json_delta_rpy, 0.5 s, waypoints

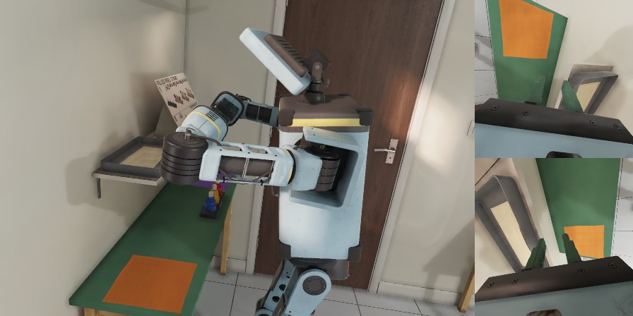R 399 -112 389, 52 -1 -85, -85 1 -52, 34. L 403 76 389, 51 -1 -86, 86 -1 51, 33. Base. Camera 128 1070 804, 9 -94 -33, -99 -12 9

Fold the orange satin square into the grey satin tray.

{"right": {"position": {"x": -3.4, "y": 47.3, "z": -76.1}, "rotation": {"roll": 0.1, "pitch": 2.3, "yaw": 0.1}, "grip": 0.37}, "left": {"position": {"x": -4.2, "y": 48.9, "z": -75.9}, "rotation": {"roll": -0.2, "pitch": 2.4, "yaw": 0.0}, "grip": 0.37}, "base": {"forward": -0.1, "left": -0.3, "turn_left": 0.0}}
